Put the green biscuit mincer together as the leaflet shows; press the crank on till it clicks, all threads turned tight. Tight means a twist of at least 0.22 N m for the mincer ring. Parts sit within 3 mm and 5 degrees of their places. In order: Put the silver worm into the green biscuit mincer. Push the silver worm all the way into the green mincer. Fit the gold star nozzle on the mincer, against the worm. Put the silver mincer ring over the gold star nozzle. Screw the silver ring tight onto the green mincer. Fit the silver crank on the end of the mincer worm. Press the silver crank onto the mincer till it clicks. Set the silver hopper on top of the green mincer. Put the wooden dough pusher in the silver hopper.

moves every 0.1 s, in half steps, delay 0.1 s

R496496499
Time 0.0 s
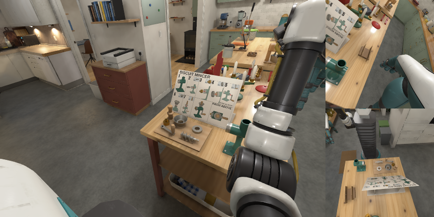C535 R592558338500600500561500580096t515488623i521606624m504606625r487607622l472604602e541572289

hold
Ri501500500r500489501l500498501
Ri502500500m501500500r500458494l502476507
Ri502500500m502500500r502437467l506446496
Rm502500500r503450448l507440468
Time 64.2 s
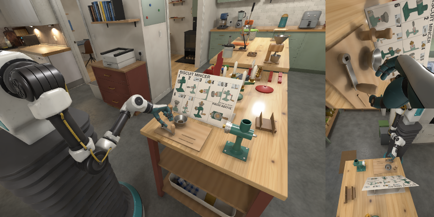C535 R499634410556577468551499586041t515518624i524575625m506575625r490540566l479539560e420621342

hold
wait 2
R500498503
hold
hold
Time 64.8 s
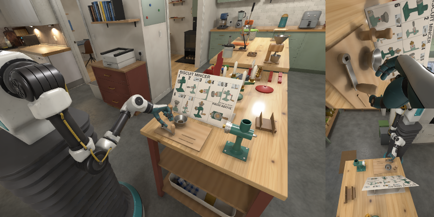C535 R499634410556577468551499586041t515518624i524575625m506575625r490540566l479539560e420621342

hold
R508512494
R518526489t500505500i500495500m500495500
R520530486
R516524490t500505500i500495500m500495500
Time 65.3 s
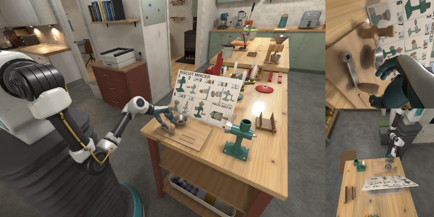C535 R501637409556577468551499586039t515519624i524574625m506574625r490540566l479539560e422620339

R512516492t500504500i500495500m500495500
R508512494t500504500i500495500m500495500
Rt500504500i500495500m500495500
Rt500504500i500495500m500495500
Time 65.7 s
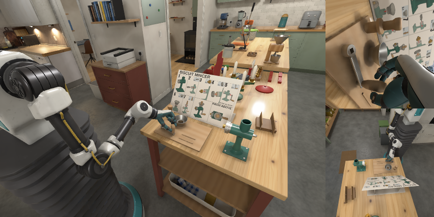C535 R504642407556577468551499586026t515525624i524567625m506567625r490540566l479539560e425619336

R499498501t500504500i500495500m500495500
Rt499500500i500495500m500497500
R499498501t501512497i499495499m500495498r500500499l500500499
Rt502525491i498490496m499490495r500500497l500500497
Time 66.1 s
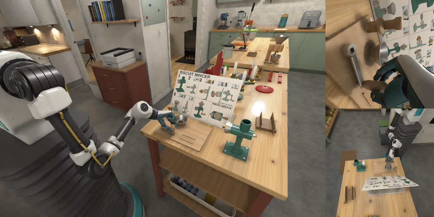C535 R504642407556577468551499586020t515527625i524562626m506563626r490540566l479539560e425619336

R499496501t504535485i498486493m499486492
R499488501t504533486i498485494r500500497l501500497
R499478501i497483494m499484493r500500497l501501497
R497468503t504532487r500500497
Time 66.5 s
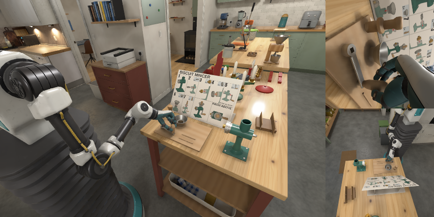C535 R504642407555577468551499586017t515530624i524562625m506562625r490540563l479539557e425619336

R494460500r500500497l500500498
R477458487499498501500r500501497l500500498
R454458473498498506500
R438466461498496509500
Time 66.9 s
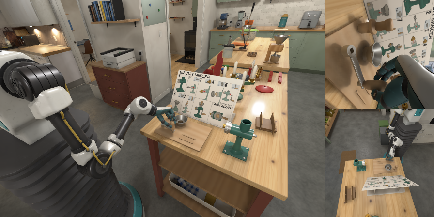C535 R503635406556577468551500586016t515530624i523562625m505562625r490540559l479540554e426619335

R432474456499496507500r500501498l500501498
R437482460499496507500
R450484469498496506500
R472490483t503532486r499501499l500501499
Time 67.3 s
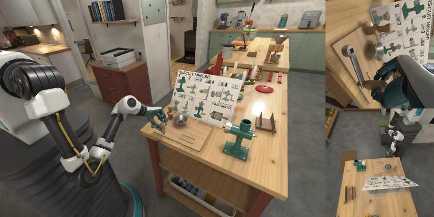C535 R489629397552579469548503588016t515530624i523562625m505562625r490541557l478541552e419618326

hold
hold
hold
hold
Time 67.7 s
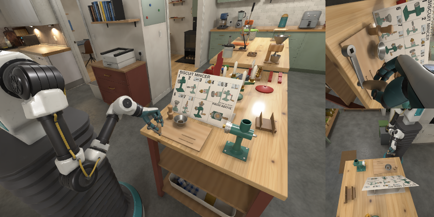C535 R486629395552580469547504588016t515530624i523562625m505562625r490542556l478542551e417618324

hold
hold
R496498504
hold
hold
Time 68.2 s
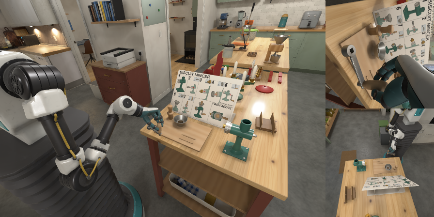C535 R486629395551580469547504588016t515530624i523562625m505562625r490542556l478542551e417618325

hold
B500499500
Rt502531487r500501499 B500495499
B500490499
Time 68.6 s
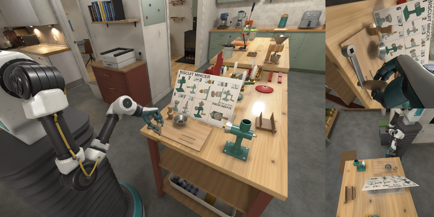C535 R486629395552580469547504588016t515530624i523562625m505562625r490542556l478542551e416618325

B500485498
B501480497
B501475496
B501470496
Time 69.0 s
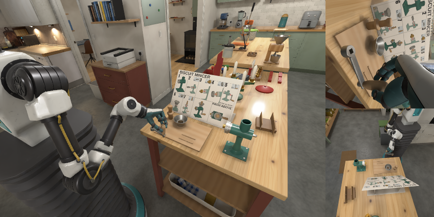C535 R492629391551580468548504588016t515530624i523562625m505562625r490543556l478542551e422618322

B501466496
B501462495
B501458494
B501455494
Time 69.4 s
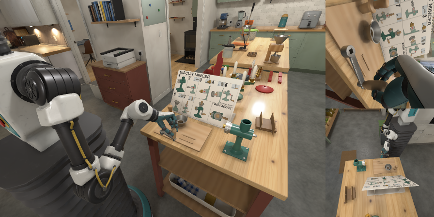C535 R507629382551580467549504587016t515530624i523562625m505562625r490543556l478542551e434618315

B501452494
B501450493
B501448493
B501447493
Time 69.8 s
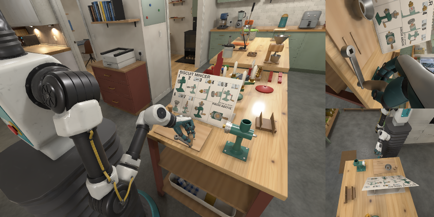C535 R526629370550580466551504586016t515530624i523562625m505562625r490543556l478542551e452618304

B501446493
B501447493
B501447493
B501446492
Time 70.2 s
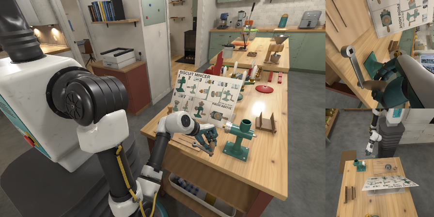C535 R547629356549580465552504585016t515530624i523562625m505562625r490543556l478542551e471618293

B501447492
B501449493
B501453494
B501454494
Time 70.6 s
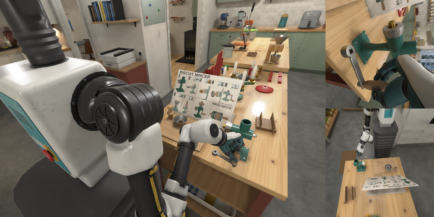C535 R567629342549580464554504584016t515530624i523562625m505562625r490543556l478542551e489618280

B501457494
B501461495
B501465495
B501469496
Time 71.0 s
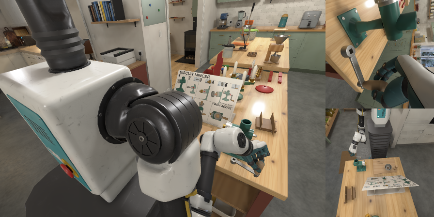C535 R583629331548580464556504583016t515530624i523562625m505562625r490543556l478542551e504618270

B501473496
B500477497
B500483498
B500488499
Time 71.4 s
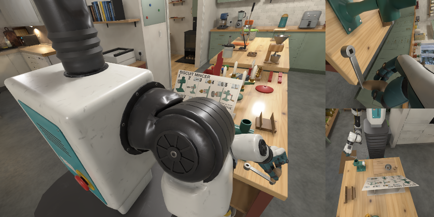C535 R592629324548580463557504582016t515530624i523562625m505562625r490543556l478542551e514618263

B500493499
hold
hold
R513506519508496509500i498482493m500484492
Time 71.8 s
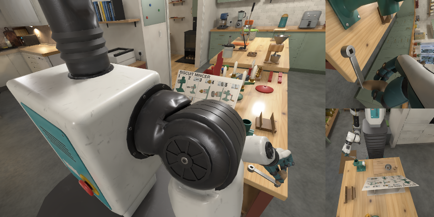C535 R594629322548580463557504582016t515530624i523562625m505562625r490543556l478542551e516618261

R530516532516490522500
R542520537519488527500
R542520540520488529500
R540518543520490529500
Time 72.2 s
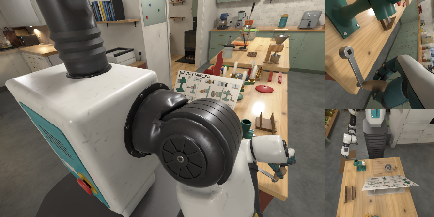C535 R600633329537589474551504586016t514530624i525561625m506562625r490543556l478542551e532613254

R537516540522490530500
R535512536522490530500
R534510530522490530500
R534510528523490528500
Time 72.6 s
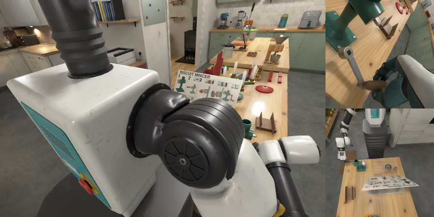C535 R607637337518598490544501590016t514530624i525561625m506562625r490543556l478542551e552601249

R534510525523492528500
R535510520524492527500
R532508518526494525500
R529506515526494525500
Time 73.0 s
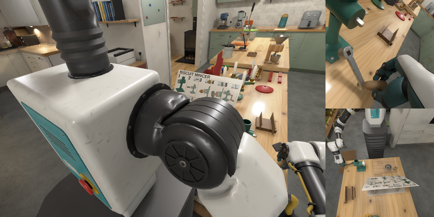C535 R614640342498600507539494592016t514530624i525561625m506562625r490543556l478542551e563592248

R526506513526496525500t505531487
R525508511528496525500
R522508511530498524500
R518508513528500522500
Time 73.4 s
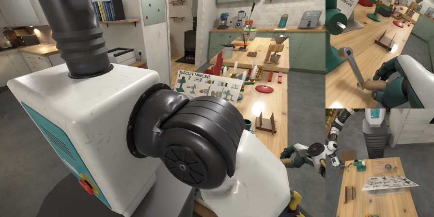C535 R620642345479594526538483591016t514530624i525561625m506562625r490543556l478542551e568589251

R514508515528500522500
R509508514531500522500
R507508514531500522500
R502508515530500521500
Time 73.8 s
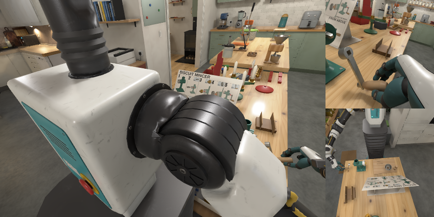C535 R623645348465582545542470586016t514530624i525561625m506562625r490543556l478542551e570591258

R495506517531502519500
R486506522531502519500
R475506526528502517500t506531487i496482492
R466504529519502512500
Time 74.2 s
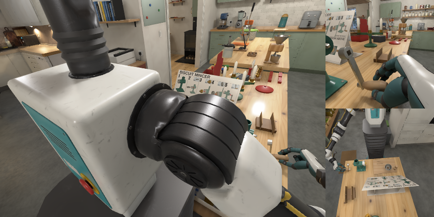C535 R622646353455564562547458578016t514530624i525561625m506562625r490543556l478542551e570594267

R465500525510502506500
R469496520506500502500
R474496514
R485496508
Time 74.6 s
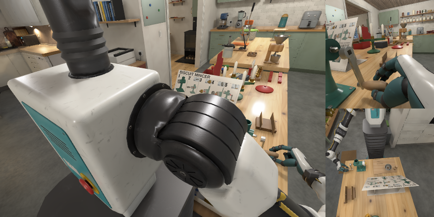C535 R615647358453557567550454574016t515530624i524561625m506562625r490543556l478542551e567598269

hold
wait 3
R499494499
hold
R499494499
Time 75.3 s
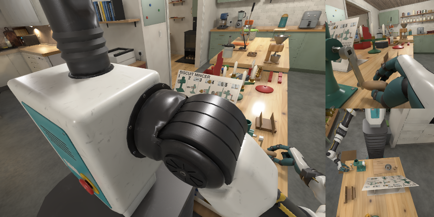C535 R614647359453557567550455574016t515530624i524561625m506562625r490543556l478542551e567598268

hold
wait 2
R496496504504500501500
R495496509511500502500
R492498512514498502500
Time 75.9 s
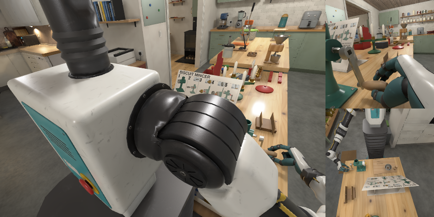C535 R614647359453556568550454573016t515530624i524561625m506562625r490543556l478542551e567598269

R492498512514498502500
R494496513513498503500
R492496512511500502500
R489496509507500501500
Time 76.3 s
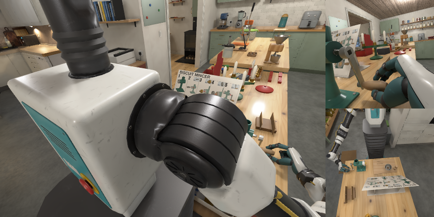C535 R613647361451548572550448569016t515530624i524561625m506562625r490543556l478542551e567599275

R489496506
R489494506
R488496505
R488496505
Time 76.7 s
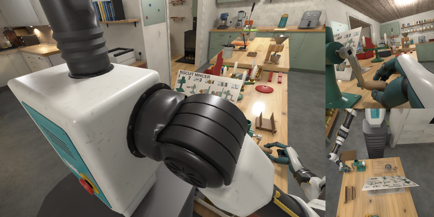C535 R612647363451546574550446567016t515530624i524561625m506562625r490543556l478542551e566600276

R488496505
R489496506t507532487
R489496506
hold
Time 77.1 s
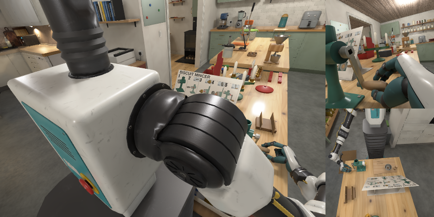C535 R610647364451546574550446567016t515530624i524561625m506562625r490543556l478542551e565601275

hold
R497496500
hold
hold
R496496496495500503500
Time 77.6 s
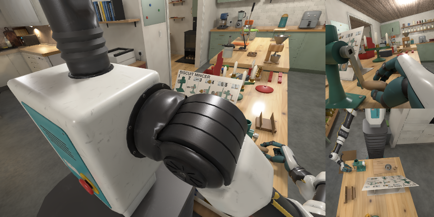C535 R609647365451546574550446567016t516529624i524560625m506561625r490543556l478542551e565601274

R491498492488500508500
R489498488482500514500
R489498485478500516500
R488498484478500516500
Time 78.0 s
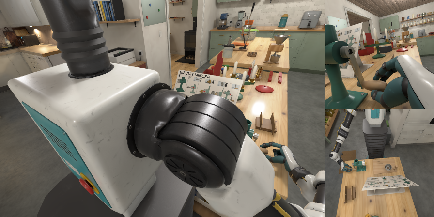C535 R608647363448548570553454571016t516529624i524560625m506561625r490543556l478542551e564601271

R488498487480500514500
R489496488482500511500
R491496492485500508500t504526491i497486495m500489495
R494496495490500505500t501509498i499495499m500496499
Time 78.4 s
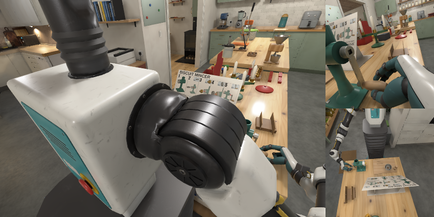C535 R606647360443553563557470577016t516529624i524560625m506561625r490543556l478542551e563600265

Rt500499500i500501500m500501500
Rt500497500i500503500m499503500
Rt500496500i500505500m500505500
Rt500490500i500513500m500512500r500498504l500499504
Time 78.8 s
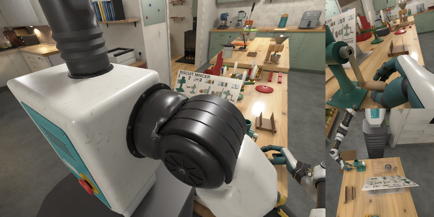C535 R605647359441554560557475578021t515527625i524562625m506563625r490543556l478542551e563599263

Rt500492500i500511500m500510500r500499503l500499503
Rt500496500i500506500m500506500r500498506l501498505
Rr500499504l500500503
Rl500500503
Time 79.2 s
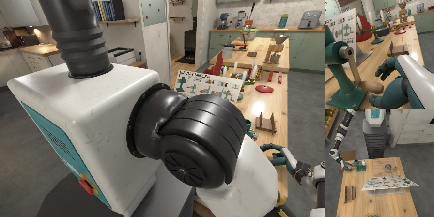C535 R605647359441554560557475578040t515519625i524574625m506574625r490541560l478540554e563599263

R500496500r500500502l500500503
R505490494r500500502l501500502
R513482485t500506500i499495500m500495500r500500503l501499502
R521474476500500503500
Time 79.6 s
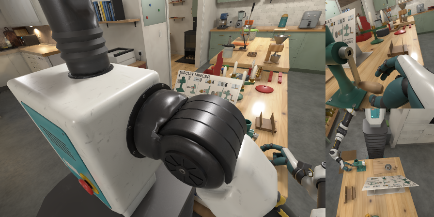C535 R606647358441554560557475578040t515519625i524574625m506574625r490540564l478540558e564599263

R525466472500498506500t500506500i500495500m500495500r500500502
R520460480504496514500t500505500i500495500m500495500
R512460492506496521500t500505500i500495500m500495500
R504462501505494528500t500505500i500495500m500495500
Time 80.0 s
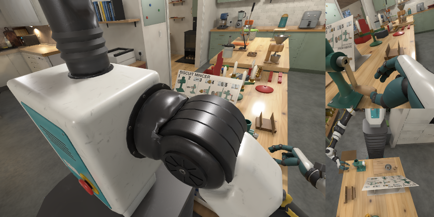C535 R611641353438550560558477578026t515526625i524567625m506568625r490540566l479539559e568594261

R498466506506494529500t500505500i500495500m500495500
R494468510508494531500t500505500i500495500m500495500
R489470512508494531500t500505500i500495500m500495500
R488472513506494532500t500505500i500495500m500495500
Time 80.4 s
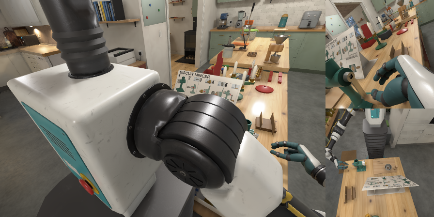C535 R611633354427533560558485580014t515532625i524561626m506561625r490540566l479539559e570593265

R485474514506496532500t499505500i500494500m500495500
R483476517506496529500t499505500i500494500m500495500
R480478517506496527500t500506500i500494500m500495500
R476482519506496521500t500503499i500498499m500499499
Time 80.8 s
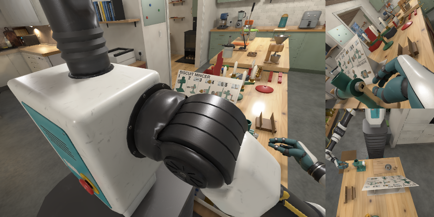C535 R608627357419512558558495581001t515538625i524554626m506555625r490540566l479539559e570595269

R474488517504496517500t501511497i499494498m500495498r500500499l500500499
R475492516502498510500t502521491i497489495m499490495r500500497l500500498
R478496513t504530484i496484493m499485492l501500497
R482496511501500501500t503523489i496488495m499489494r500500497l501501497
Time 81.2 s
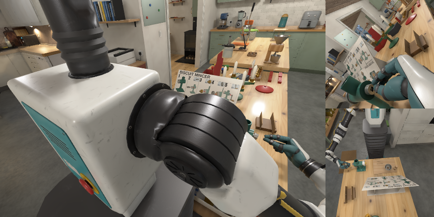C535 R603625360417500556556500583000t515544624i524550625m506551624r490540565l478539558e569597271

R485498508t502513494i500492497m500495497r500500497
R485496508t502503499i504495499m501499500r500500497l501501498
R488496508t501499500i502498500m501501501r500500497l500500498
R489496506r500500497l500500498
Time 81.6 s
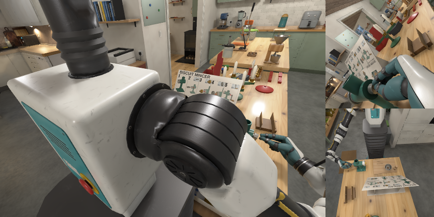C535 R600625362417499556556500583000t514545623i523551626m505551624r490540561l479540555e567598270

R489498506i500499499r500501498l500501499
R489498506t500501499r500502500
R489496506t501513494i498494497m500495497r500501501l500500501
R486496507t503525487i497489494m499489493
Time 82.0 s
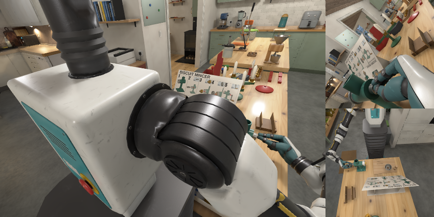C535 R599625364417499556556500583000t515543624i524550625m505551625r490541559l479541553e566599270

R486498507t504530484i496486493m499487492r500501499l500500499
R486498509i496488493r500501498l500501498
R487500512r500501497
R485504511t505526486i498485492l500501498
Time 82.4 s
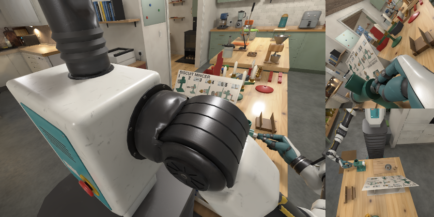C535 R598624363417499556556499583000t514547621i521549625m506548623r490542559l478541553e566599269

Rm498488493r499501498
R484506510
hold
hold
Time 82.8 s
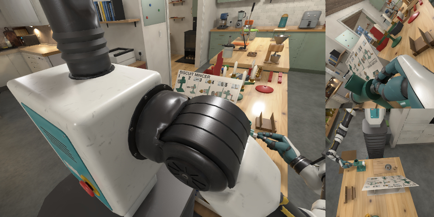C535 R598624364417499556556500583000t515548621i522552626m506549623r490543556l478542551e566599269

hold
R484504512
hold
hold
